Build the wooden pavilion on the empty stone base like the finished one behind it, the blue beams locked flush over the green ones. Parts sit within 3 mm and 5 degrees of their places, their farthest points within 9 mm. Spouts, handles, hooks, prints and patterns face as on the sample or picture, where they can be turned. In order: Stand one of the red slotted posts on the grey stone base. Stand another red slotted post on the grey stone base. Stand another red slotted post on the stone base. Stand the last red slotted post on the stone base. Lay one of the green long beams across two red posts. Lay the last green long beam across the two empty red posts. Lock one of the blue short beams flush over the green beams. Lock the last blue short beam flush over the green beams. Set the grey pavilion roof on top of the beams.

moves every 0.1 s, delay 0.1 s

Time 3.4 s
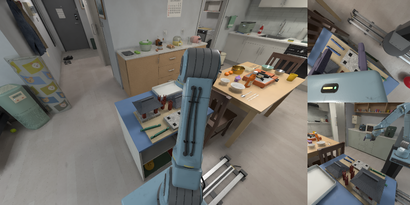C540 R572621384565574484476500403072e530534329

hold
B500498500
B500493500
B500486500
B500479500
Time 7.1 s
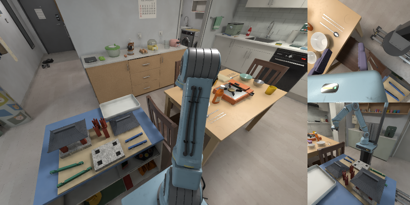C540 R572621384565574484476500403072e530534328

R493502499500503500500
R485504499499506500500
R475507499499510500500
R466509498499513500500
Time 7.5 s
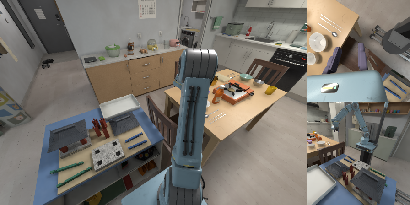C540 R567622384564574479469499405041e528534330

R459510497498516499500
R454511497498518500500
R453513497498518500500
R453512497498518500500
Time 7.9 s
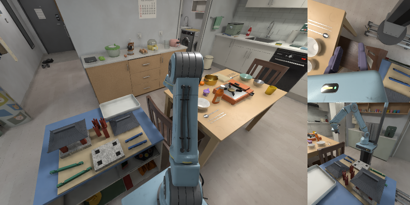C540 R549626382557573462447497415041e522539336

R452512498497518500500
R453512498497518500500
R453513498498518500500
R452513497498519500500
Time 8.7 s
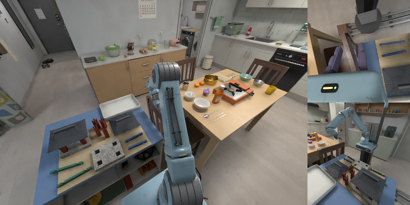C540 R506637380528569433410494457041e509552350

R452512499498519500500
R452512499498519500500
R452512499498518500500
R451512499499518500500
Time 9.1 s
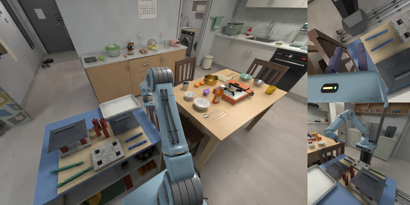C540 R487641379510567426402493481041e503559355

R451513499499519500500
R452513500498519500500
R452512500498519500500
R452512500499519500500
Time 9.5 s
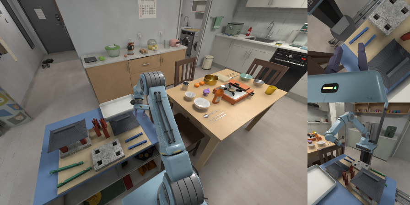C540 R463647378487564424401494512041e495565357

R451512500499518500500
R452513501499518500500
R452512502499519500500
R453512501499519500500
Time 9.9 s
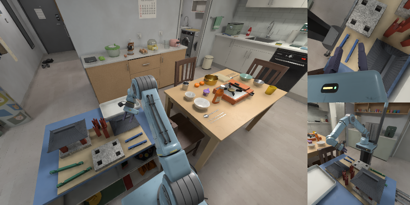C540 R441653378467562429408496539041e487570357

R451512501499519500500
R452512502499519500500
R453512502499519500500
R454512502499518500500
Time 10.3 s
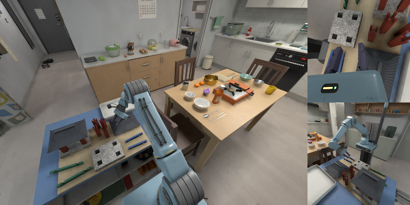C540 R420658378448560439423498563041e477574355

R459511502499516500500
R465509502499514500500
R475507501500511500500
R484505501501507500500
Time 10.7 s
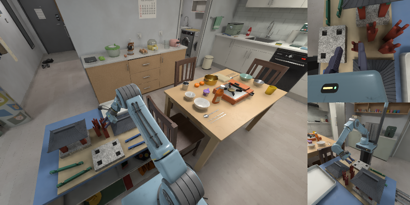C540 R402662378436559451439500579041e468579352

R493502502
R498501501500501500500
hold
hold
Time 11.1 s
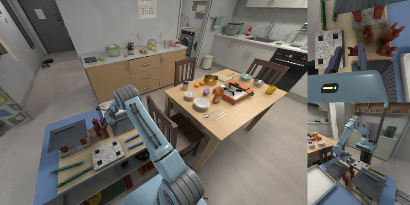C540 R399663379434559454443500582041e466580351

hold
R500506499500501500500
R499513498500503500500
R498521497499504500500e494509500
R499526496499505500500
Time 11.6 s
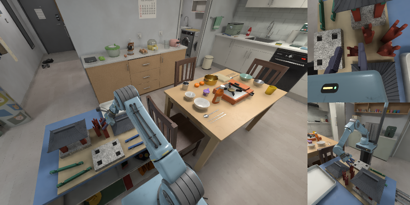C540 R399666378433559455445500583041e466581351

R499528495499505500500
R500526495
R501521496500502500500
R501514498
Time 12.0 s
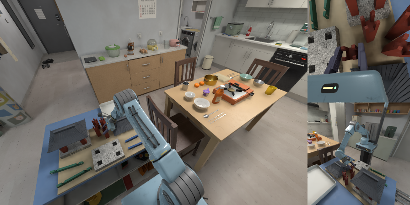C540 R399678376430558458450501586041e463587353

R501506499
hold
hold
R500500500
hold
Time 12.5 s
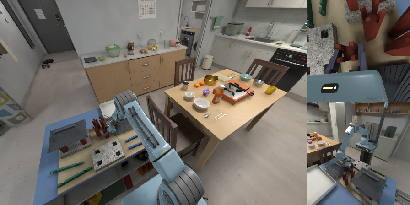C540 R399681376430558459451501587041e463589353

hold
hold
R500500500500500500460
hold
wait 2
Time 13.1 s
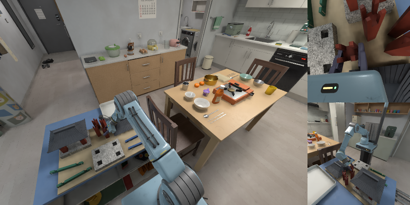C540 R399681376430558459451501587028e463589353

hold
hold
R500497498
R500491494
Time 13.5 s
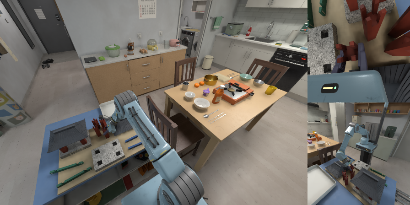C540 R399681376430558459451501587027e463589353

R501485487
R502481478
R503481469500499500500
R503482460
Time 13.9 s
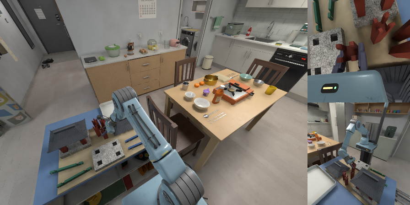C540 R400674368429558460451501587027e464582350

R504487455
R505492453
R505496451
R504498451
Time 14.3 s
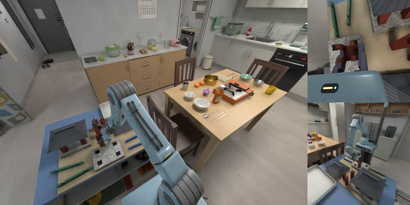C540 R402670348430558459450501587027e464569343

R504500454500499500500e493488483
R504502458
R503504467
R502506476
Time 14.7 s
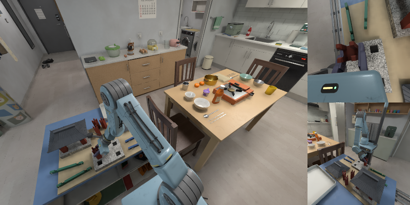C540 R404670329430558459450501587027e462564335

R501507486
R501506494
R500503499
R500501500
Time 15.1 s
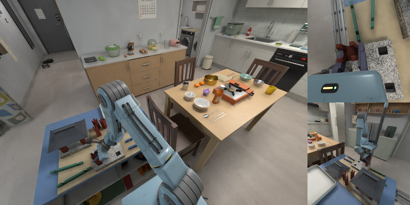C540 R404672324430558459450501587027e460564334

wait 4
R500501500
R500503500
R500504500500500499500
R500505500
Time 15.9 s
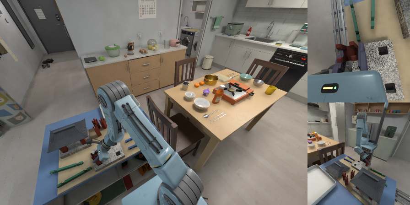C540 R404673324430558459450501586027e459565334

R500505500
R500505500
R500505500
R500505500
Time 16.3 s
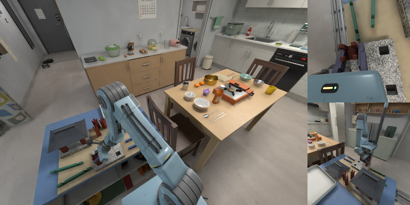C540 R404675324430559459450501586027e458567335

R500505500
R500505500
R500504500
R500502500
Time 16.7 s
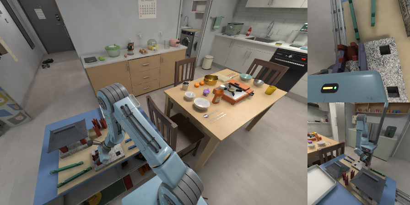C540 R404678324430559459450501586027e457569336

hold
hold
R500500500500500500516
hold
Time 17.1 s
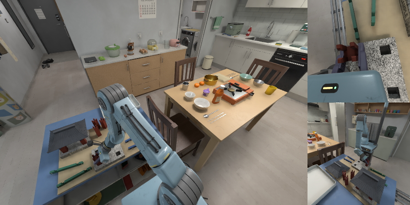C540 R404678324430559459450501586028e457569336

hold
hold
R498497501
R495491502
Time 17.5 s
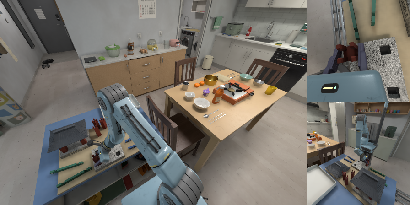C540 R404678324430559459450501587044e457569336

R491482501500501500500
R487473498500502500500
R484468503500504500500
R484468516500508501500
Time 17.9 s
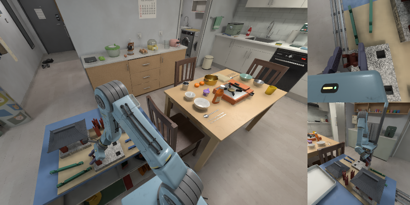C540 R400669324430559460452501588044e458563332

R486474531500512501500
R491484544500514501500
R494492553500515501500
R498500556500515501500
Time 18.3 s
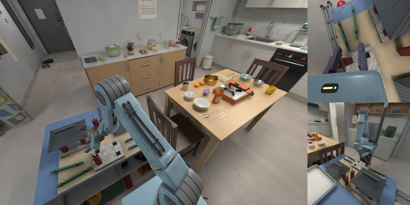C540 R394659339423558474469501595044e462557329

R500503555500514501500
R500504555500513501500
R499505555500512501500
R498506554501511500500
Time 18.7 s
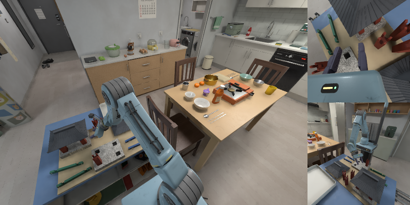C540 R393660364418557490489501599044e463562335

R499507555501510500500
R498508553500508501500
R498508550500507501500
R498507543500506500500
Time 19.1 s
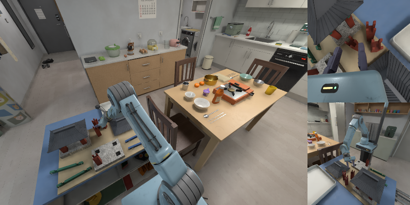C540 R392664388418557501503501600044e463571343

R498506534500504500500
R498505524500503501500
R499502513
R500500505501501500500
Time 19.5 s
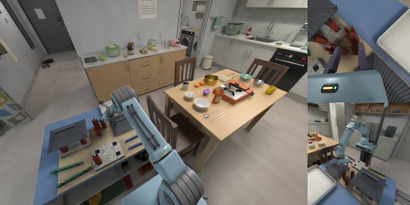C540 R391666401418556506509502600044e463580349

hold
hold
hold
hold
R497508500500500500497
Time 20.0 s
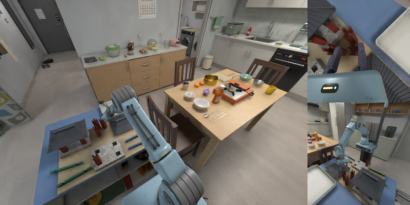C540 R391666402418556507509501600044e463580349

R494517500
R492526499499499500500
R492529498
R495527498
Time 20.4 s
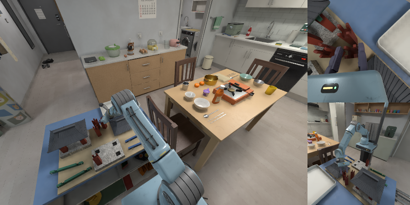C540 R389674402418556506508502600041e461586350

R498519498
R500509498
hold
hold
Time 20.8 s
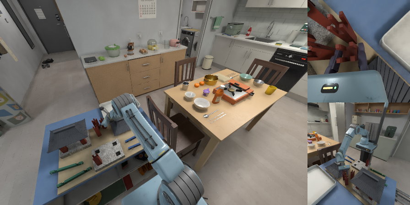C540 R388681401418556506508502600041e460593352

R500500500
hold
hold
R500500500500500500460
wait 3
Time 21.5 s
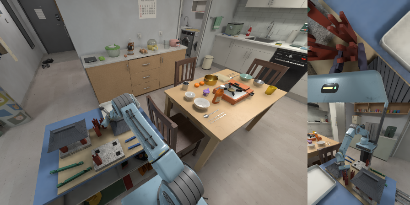C540 R388681401418556506508502600028e460593352

hold
hold
R502497497500499500500
R505492492500497500500
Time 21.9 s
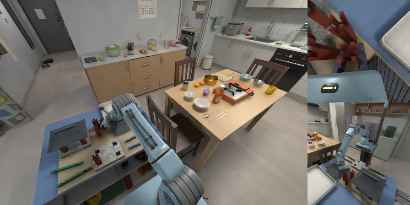C540 R388681401418556506508502600027e460593352

R511487484500494501500
R517485475500491500500
R522486466500489500500
R526488458500488500500
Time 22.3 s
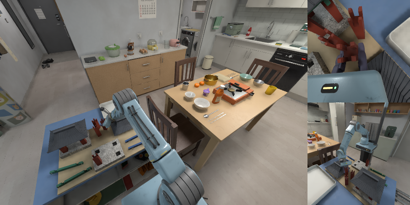C540 R394675392417556498498501600027e463585351

R529490454500487500500
R530491454500487500500e512475494
R530493453499487500500
R530495453499488500500
